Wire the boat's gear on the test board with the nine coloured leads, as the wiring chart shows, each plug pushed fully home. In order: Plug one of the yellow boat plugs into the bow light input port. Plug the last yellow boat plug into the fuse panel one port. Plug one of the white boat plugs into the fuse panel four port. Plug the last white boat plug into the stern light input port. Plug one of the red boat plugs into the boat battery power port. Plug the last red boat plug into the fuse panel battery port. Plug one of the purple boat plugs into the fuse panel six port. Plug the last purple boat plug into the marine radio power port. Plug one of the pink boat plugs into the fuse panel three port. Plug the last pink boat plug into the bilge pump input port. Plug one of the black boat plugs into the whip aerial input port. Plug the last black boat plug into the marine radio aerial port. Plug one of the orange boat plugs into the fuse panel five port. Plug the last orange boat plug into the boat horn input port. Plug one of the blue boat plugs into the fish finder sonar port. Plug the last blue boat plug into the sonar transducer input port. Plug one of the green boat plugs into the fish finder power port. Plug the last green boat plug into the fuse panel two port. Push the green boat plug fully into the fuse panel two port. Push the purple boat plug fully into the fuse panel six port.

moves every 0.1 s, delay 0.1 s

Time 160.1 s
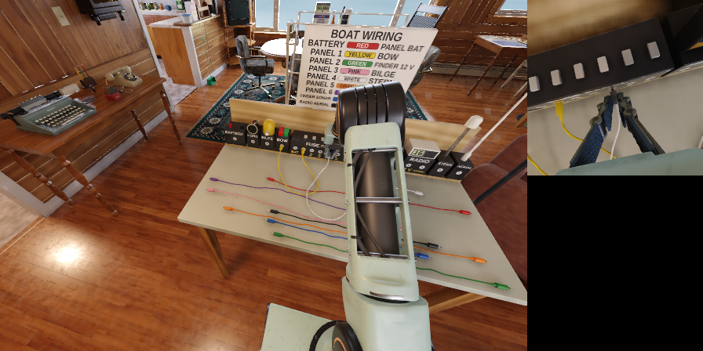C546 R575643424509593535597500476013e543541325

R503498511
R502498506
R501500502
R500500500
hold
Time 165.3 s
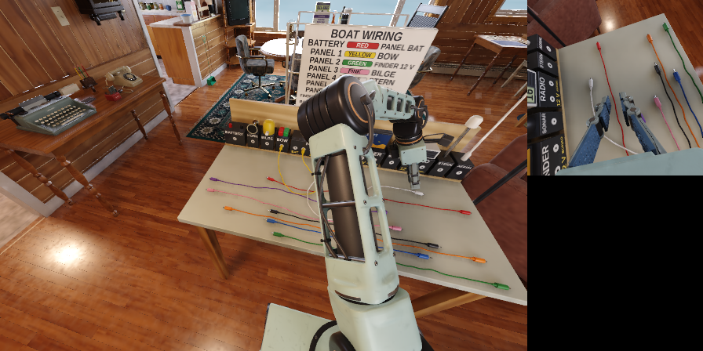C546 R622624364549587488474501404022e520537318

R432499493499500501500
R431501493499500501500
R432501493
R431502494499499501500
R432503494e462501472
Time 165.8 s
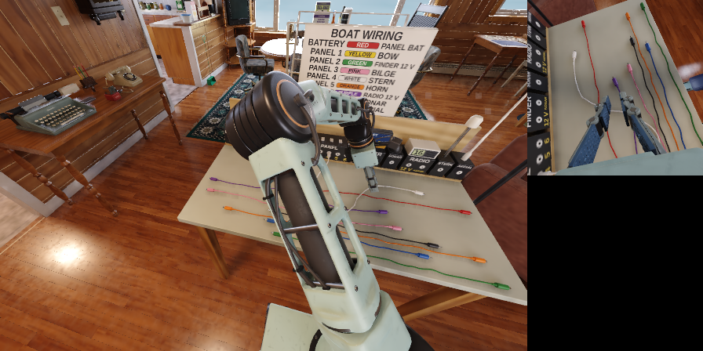C546 R585623360549586488476501403022e496533303

R432504494499499500500
R431505493
R431506493499499501500
R433507493
R432508494
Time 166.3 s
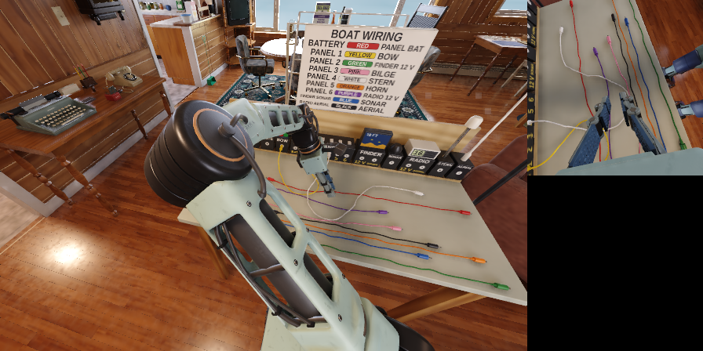C546 R549626356549586489478500402022e479536287

R432509494500499500500
R434512493
R433515493499499501500e480517483
R436519493
R442523493500499501500
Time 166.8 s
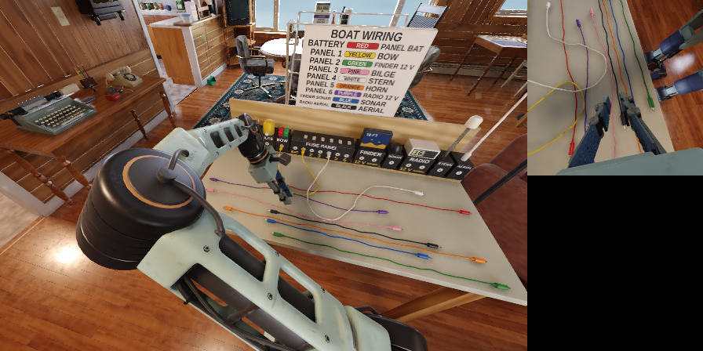C546 R512632352550586490480500402022e468544277

R460525495
R478525496
R492517499
R498505500
hold
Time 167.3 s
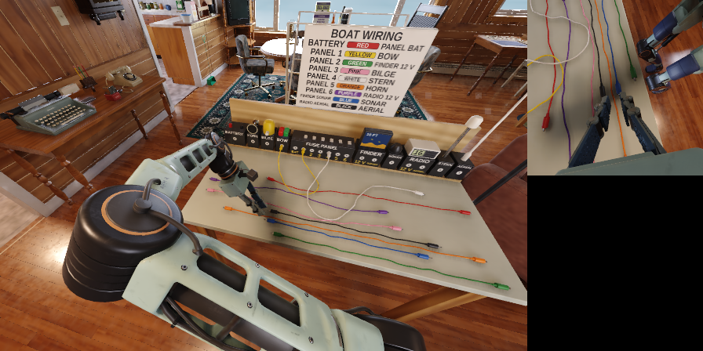C546 R497643350550586490480500402022e464550275

hold
R515496501
R532491503500501500500
R547488505500502500500
R555487506500502500500e514487514
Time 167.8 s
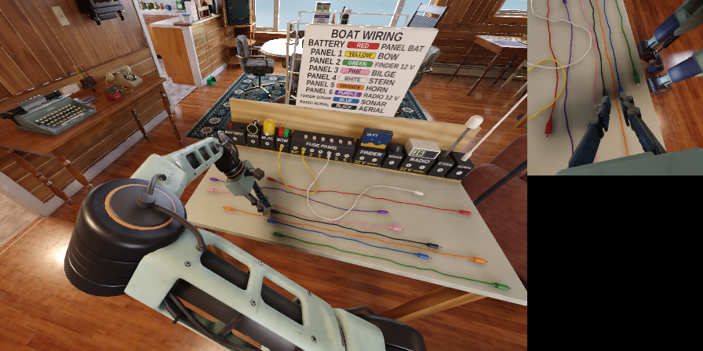C546 R506641350549587490480500402022e467546278

R561487507500503500500e516488518
R563487509500503500500e518490522
R562489510500503500500
R563489511500503499500
R563491511500503499500
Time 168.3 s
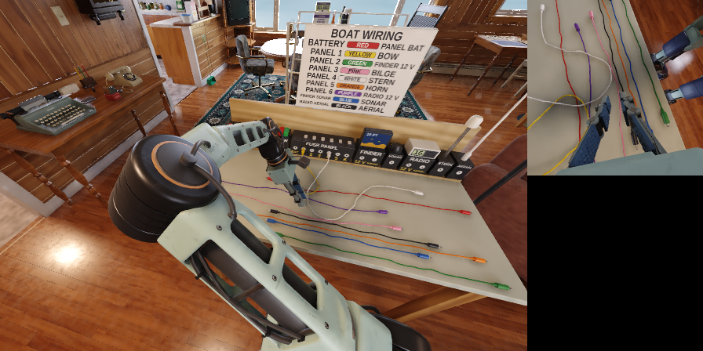C546 R539634355548587487474500403022e478540290

R562492512500502499500
R563492513500502499500
R562493513500503499500
R561495513501503500500
R563496514501503500500e534507532
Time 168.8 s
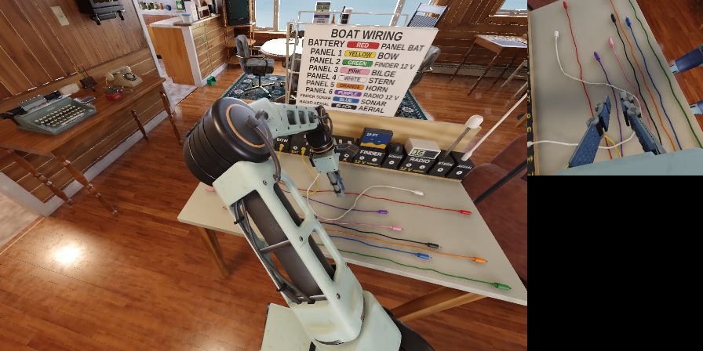C546 R573630362547587483469499405022e495539308

R562496515501503499500
R562497515501503499500
R563499516501502499500
R563500516501502499500
R562502516500502499500
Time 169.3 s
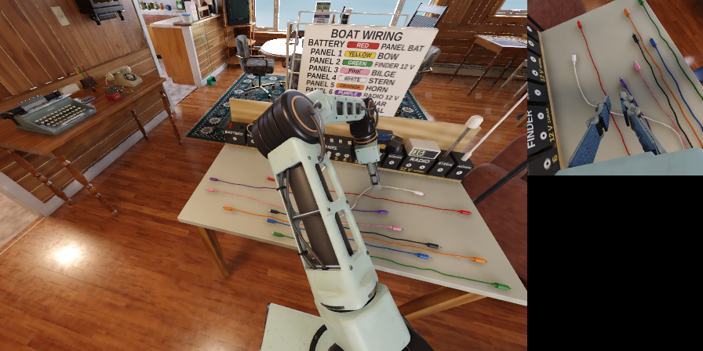C546 R607629370546587481463499407022e518546325

R560504516501502500500
R560507517501502500500
R560511518501502499500
R555519519501502499500
R548524517501502500500
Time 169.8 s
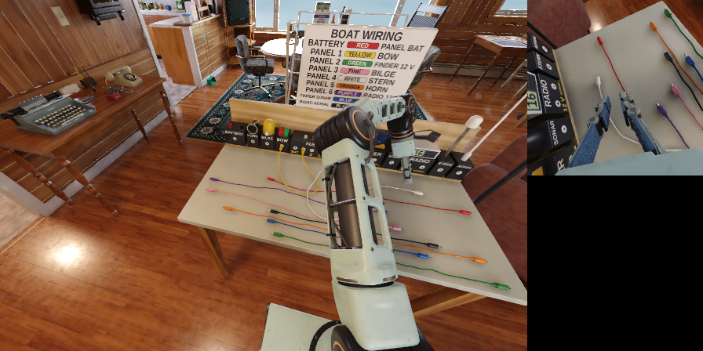C546 R640633379545586478458499409022e550562334

R533528510
R518526503
R504515501
hold
R500501501
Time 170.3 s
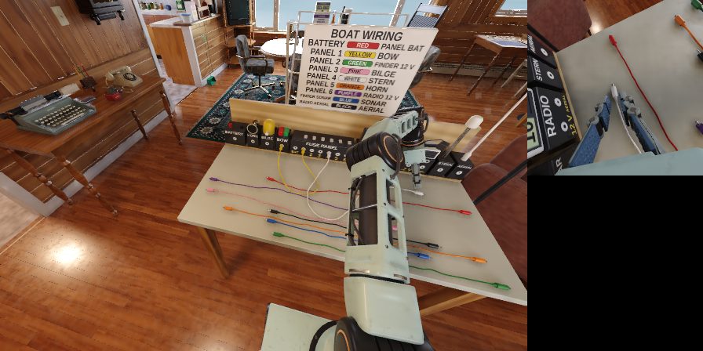C546 R653644382545587478457499410022e562571334

hold
hold
R505512498500501499500
R510522496
R512525495500501500500
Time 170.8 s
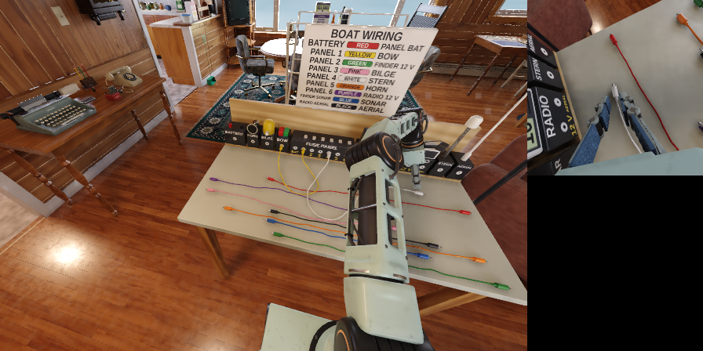C546 R654647382545586478456500410022e563574335

R509518496
R505510498
hold
hold
hold
R500500500500500500486
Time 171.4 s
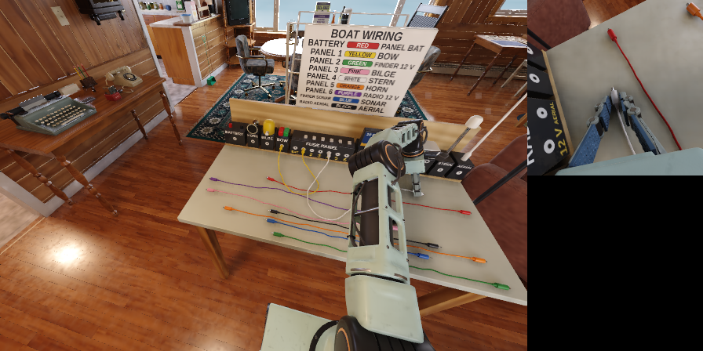C546 R657654380545586478456500410022e566577334

hold
R500500500
hold
hold
hold
R497492502
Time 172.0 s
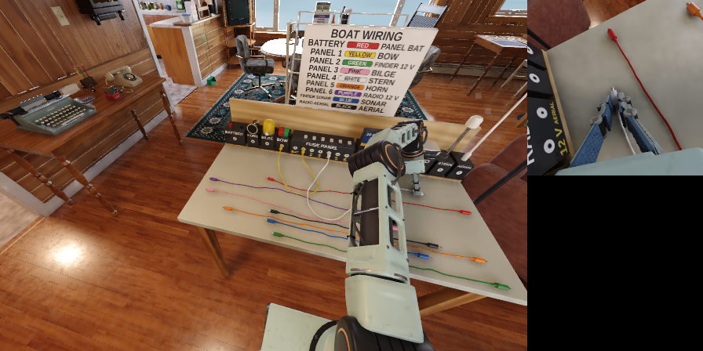C546 R657654380545586477456500410013e566577334

R493477506e495493500
R494469505499493499500
R500472498497483499500
R508481492496475498500
R514486492495472498500
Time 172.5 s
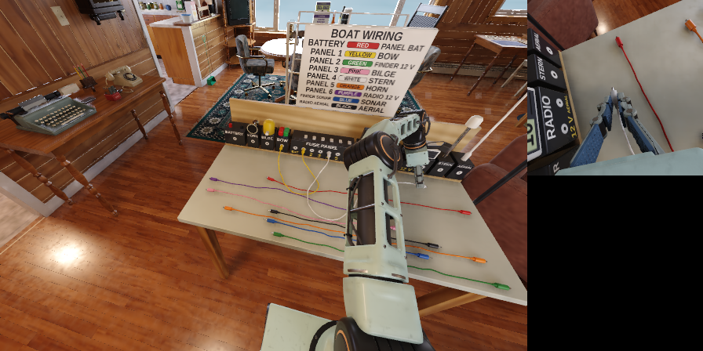C546 R656642381549586484471498404013e557565334

R516489494495472498500
R518492496495473498500
R518494497495473497500
R519495498495472497500
R518496499496472498500
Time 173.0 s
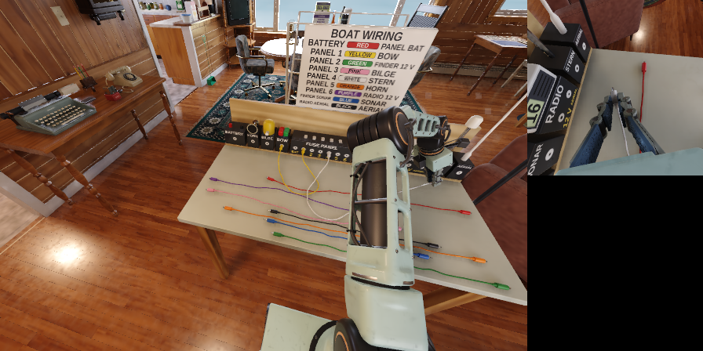C546 R665638379556583504524489403013e559550327

R518498499495472498500
R519499500495471498500
R519500502495471498500
R519502503496472499500
R518504505496472499500
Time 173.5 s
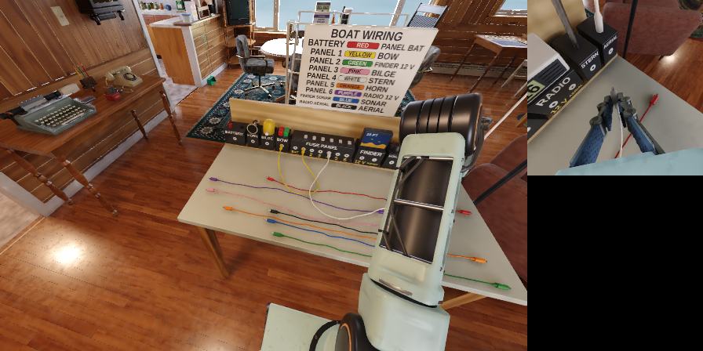C546 R675637379551582526568479430013e577541314

R518506508496472498500
R515508511496472498500
R512511511496476498500
R508511511498482499500
R503510509499490500500
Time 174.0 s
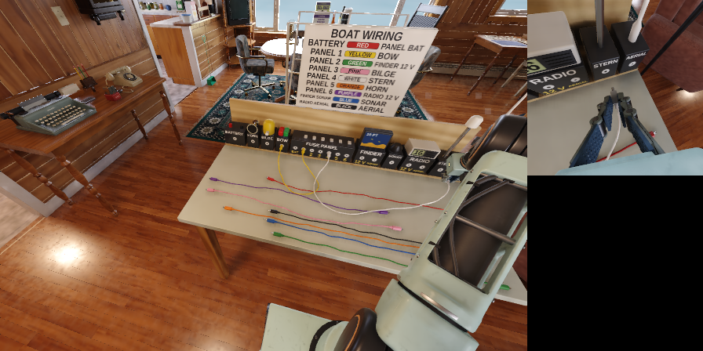C546 R683641384538583541592473471013e597547304

R501505504500496500500
hold
hold
hold
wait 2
R500501500
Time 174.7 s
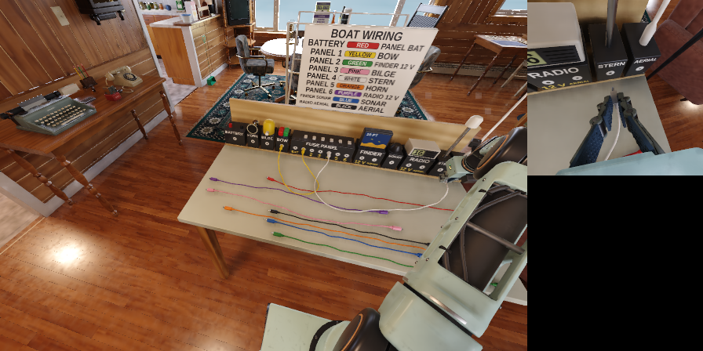C546 R684643386535583543593473476013e598549303

hold
hold
hold
R501500505
R503500509
R504500511
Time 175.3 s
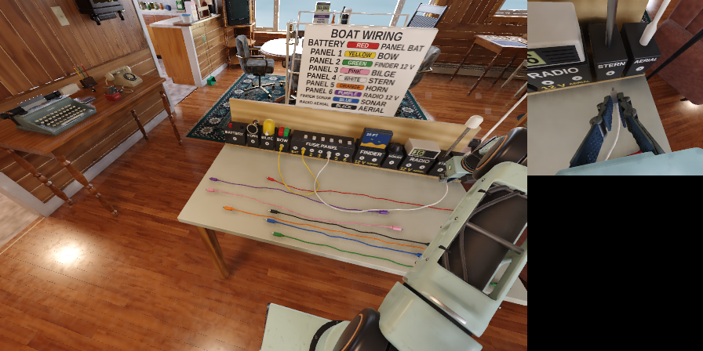C546 R684643388535583543593473476013e599551305

R505499511
R505499511
R504500512
R503500512
R503500513
